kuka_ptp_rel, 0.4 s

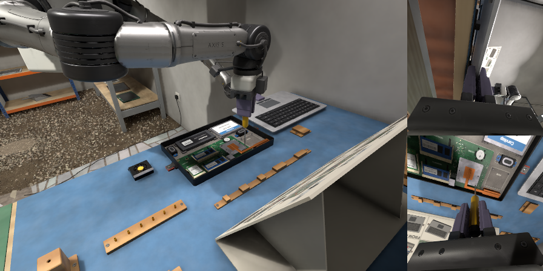R joints 84 26 -93 77 86 -83 -115, 613 -133 141, 0 0 -100, 23 97 0, 16. L joints 53 42 -94 69 -121 -36 101, 640 231 12, 75 -66 0, 0 0 100, 5. Torso joints 300. Base. Camera 659 -672 406, -26 80 -54, 96 26 -7

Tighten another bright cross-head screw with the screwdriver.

R: PTP_REL {A1 -1.12, A2 -0.26, A3 1.93, A4 -0.74, A5 -0.99, A6 -1.17, A7 50.37}
R: GRIP(0.0)
L: GRIP(0.0)
